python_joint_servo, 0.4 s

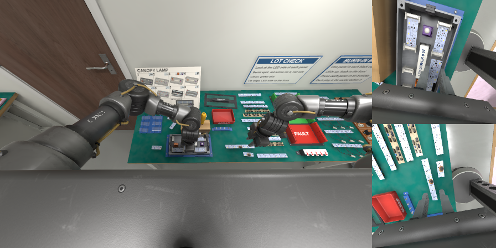R joints 76 56 -111 123 -66 -24 63, 355 -352 141, 0 0 -100, -100 -1 0, 27. L joints 68 -7 -115 91 -68 -22 -82, 349 -22 66, 0 0 -100, -100 0 0, 24. Torso joints 864. Base. Camera 115 -3 782, 48 0 -88, 0 -100 0
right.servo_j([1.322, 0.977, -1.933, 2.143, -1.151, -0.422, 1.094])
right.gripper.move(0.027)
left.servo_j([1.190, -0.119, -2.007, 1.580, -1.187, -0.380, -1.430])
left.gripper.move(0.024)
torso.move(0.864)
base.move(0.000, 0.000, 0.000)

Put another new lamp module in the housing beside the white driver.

right.servo_j([1.321, 0.979, -1.933, 2.143, -1.149, -0.422, 1.092])
left.servo_j([1.182, -0.120, -2.012, 1.573, -1.177, -0.389, -1.435])
left.gripper.move(0.018)
